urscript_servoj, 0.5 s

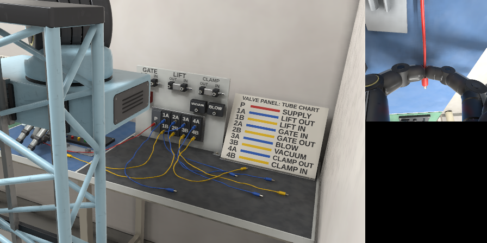R joints -52 82 -15 65 -125 -37 2, 605 614 873, -11 27 -96, -99 -5 10, 0, tips 0 -13 158, 30 118 162, 0 7 161, -30 117 163. Torso joints 827. Camera -487 -442 1528, 88 33 -34, 37 -93 6
servoj([-0.9002, 1.4374, -0.2607, 1.1429, -2.1883, -0.6461, 0.0378])
rq_move(255)
set_thumb([0.000, -0.013, 0.158])
set_index([0.030, 0.118, 0.162])
set_middle([0.000, 0.007, 0.161])
set_ring([-0.030, 0.117, 0.163])
set_torso([0.827])

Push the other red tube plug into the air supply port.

servoj([-0.8992, 1.3806, -0.2528, 1.1906, -2.2156, -0.6516, 0.0495])
set_thumb([0.000, -0.006, 0.154])
set_index([0.030, 0.103, 0.173])
set_middle([0.000, -0.005, 0.153])
set_ring([-0.030, 0.103, 0.172])
